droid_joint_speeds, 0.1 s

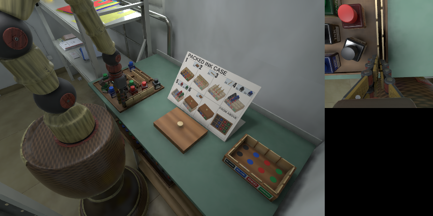R joints -41 -8 42 128 1 18 20, 254 198 55, 0 0 -100, 35 -94 0, 2. Torso joints 259. Base. Camera 231 -543 715, 23 66 -72, 94 -35 -2

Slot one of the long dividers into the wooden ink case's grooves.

[0.00, -0.24, -0.24, 0.11, -0.01, 0.37, 0.01, 1.00, 0.000, 0.000, 0.000, 0.00]
